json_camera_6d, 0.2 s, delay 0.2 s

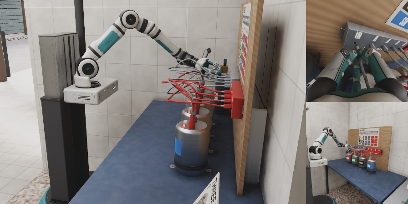R 385 -169 1701, 80 41 -44, -59 67 -45, 9, tips 0 -7 145, 10 -2 147, 11 12 146, -10 12 146, -10 -1 147. Base. Camera 635, 0 -96 -29
{"arm": {"position": [0.385, -0.169, 1.701], "rotation": [-0.109, -0.620, -0.777, -0.590, 0.669, -0.451], "gripper": 0.009, "thumb": [0.000, -0.007, 0.145], "index": [0.010, -0.002, 0.147], "middle": [0.011, 0.012, 0.146], "ring": [-0.010, 0.012, 0.146], "little": [-0.010, -0.001, 0.147]}, "base": [0.000, 0.000, 0.000]}

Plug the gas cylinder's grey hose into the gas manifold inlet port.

{"arm": {"position": [0.395, -0.168, 1.699], "rotation": [-0.107, -0.622, -0.775, -0.575, 0.675, -0.462], "gripper": 0.000, "thumb": [0.000, 0.004, 0.139], "index": [-0.008, 0.003, 0.135], "middle": [-0.001, 0.000, 0.136], "ring": [0.001, -0.001, 0.136], "little": [0.010, 0.003, 0.134]}, "base": [0.000, 0.000, 0.000]}
